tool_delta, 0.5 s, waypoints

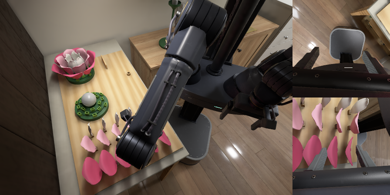R 15 520 215, 15 85 50, 77 -42 48, 66. L 346 481 250, 0 100 0, -92 0 38, 100. Base. Camera 684, 1 80 59, 100 -2 0

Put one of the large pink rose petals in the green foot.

R410528521489505470492 L500500500500500500500 B500500500
